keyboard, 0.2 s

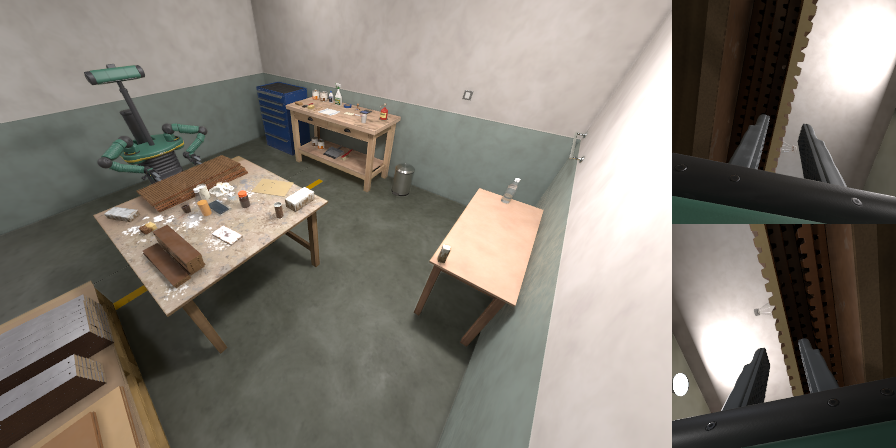R -1614 1184 1928, 80 0 -60, 0 100 0, 36. L -1374 1185 2251, 80 0 -60, 0 -100 0, 36. Base. Camera 2123, 0 67 74, 100 0 0

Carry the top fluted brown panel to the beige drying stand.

R> d20 f1 s15 L> d21 f2 s16 k1
